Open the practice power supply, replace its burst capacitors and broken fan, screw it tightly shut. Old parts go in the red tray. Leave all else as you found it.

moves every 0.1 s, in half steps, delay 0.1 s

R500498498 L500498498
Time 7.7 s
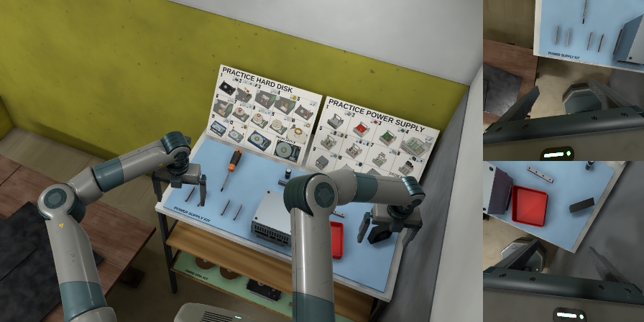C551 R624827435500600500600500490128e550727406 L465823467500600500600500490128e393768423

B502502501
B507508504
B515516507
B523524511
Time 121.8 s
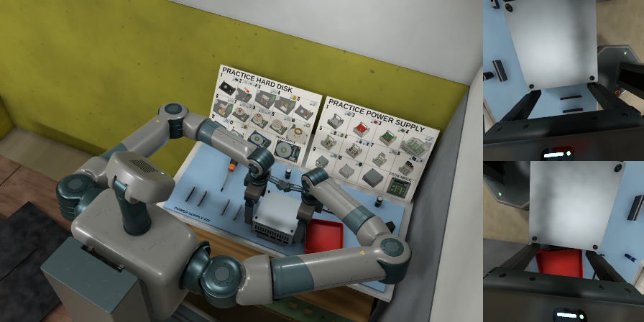C551 R569861468500600500539500592118e606776393 L528861485500600500461500408119e455795528

R485500504 L509500493
L507498495
L507498495
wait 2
R489490502 L507492495
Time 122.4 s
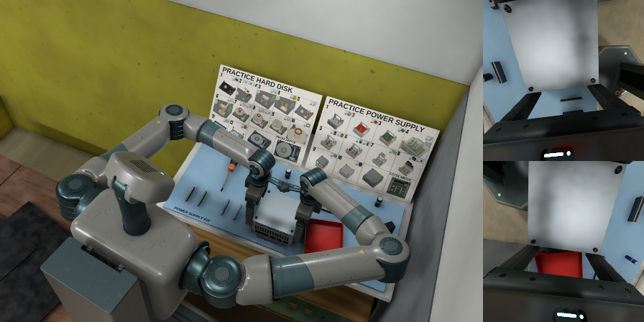C551 R569861468500600500539500592118e606776394 L528861485500600500461500408119e455795528

R489484502 L507484495
R489476502 L507478495
R488472502 L505472495
R488472502 L505472495
R487470504 L505474495
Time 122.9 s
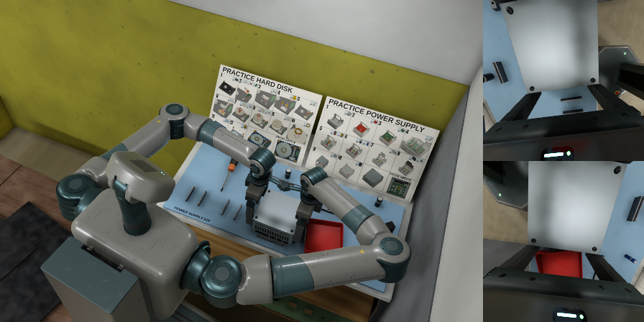C551 R569859468500600499540500592118e606775393 L528859485500600500461499408119e455794528

L505478495
hold
hold
hold
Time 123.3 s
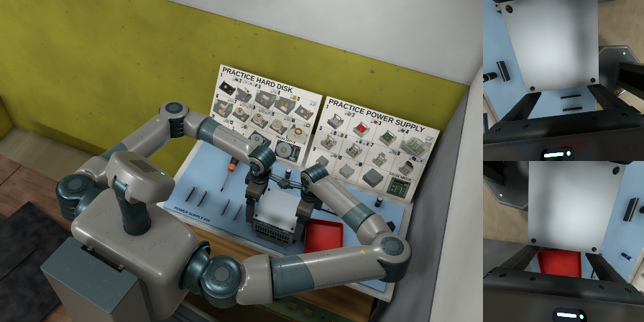C551 R569857468500600500539500592118e606774393 L528857485500600500461500408119e455793528

hold
hold
R489472502 L507470495
R489446502 L507446495
R489420502 L507418495e511446498
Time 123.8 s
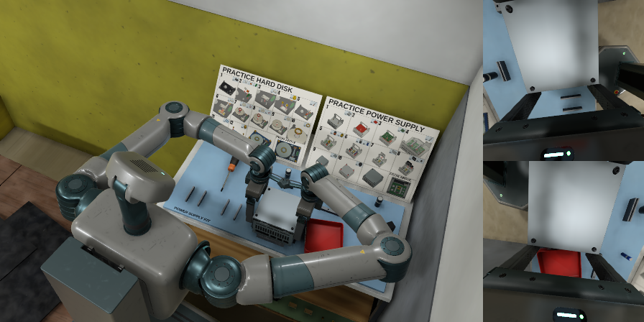C551 R569854468500600500539500592118e606773393 L528854485500600500461500408119e456791528

R488404502 L505402495
R488394502 L505394495
R485392504e493448503 L501392494
R469396505 L486396498
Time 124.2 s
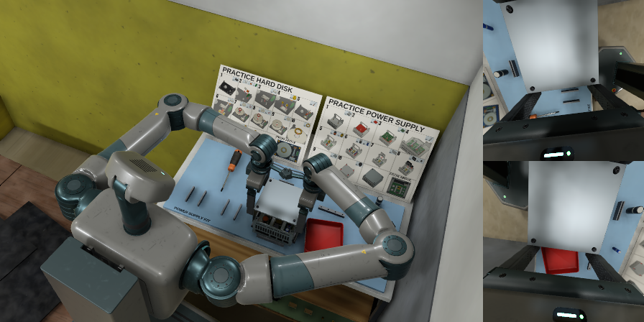C551 R569840468500600500539500592118e605767392 L528840485500600500461500408119e456781529

R447408512 L465406502
R412434518 L429434511
R378462527 L396462519e418464543
R355484531 L373484524e392460551
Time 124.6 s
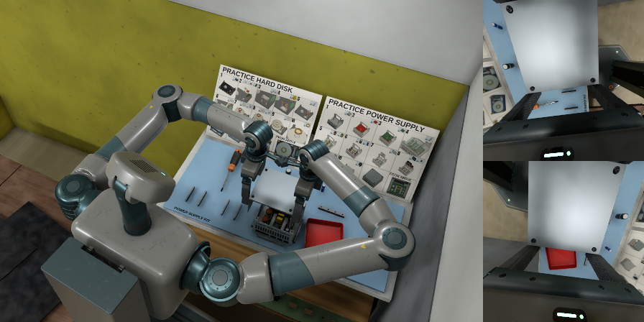C551 R560829470500600500540500592118e603760398 L519829487500600500461500408119e449775533

R345494533e460468621 L362494526e382468550
R343498533e451468628 L360496524e379482547
R343500531 L360500524
R347508530 L365508523
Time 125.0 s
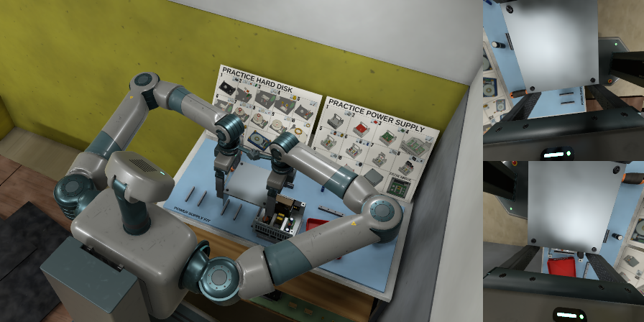C551 R538829475501600500540500592118e597755415 L497829492501600500461500408119e429771541

R355520529 L373520522
R385546524 L402546516
R419572515 L436572508
R452594508e479552555 L469594501
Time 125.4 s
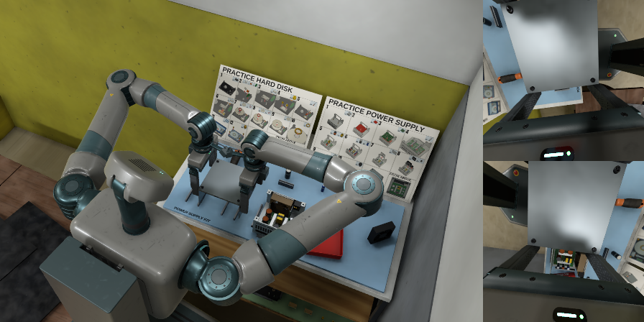C551 R520835479501600500539500592118e589756432 L480835496501600500461500408119e412776545

R475604504 L492602497
R486606502 L503604494
R488602502 L505602495
R488586502 L505588495
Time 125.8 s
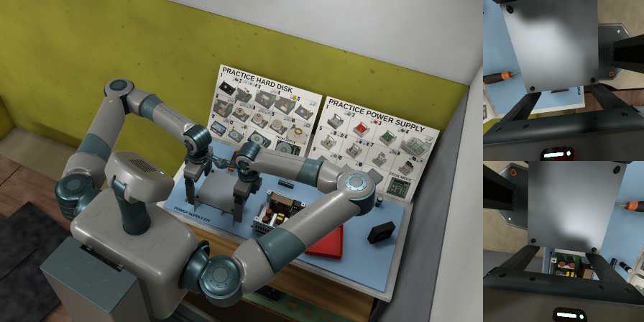C551 R518851479500600499539500592118e589766436 L478851496500600500461500408119e410788545

R489568502 L507570495
R489546502 L507548495
R490532500 L507532493
R490518500
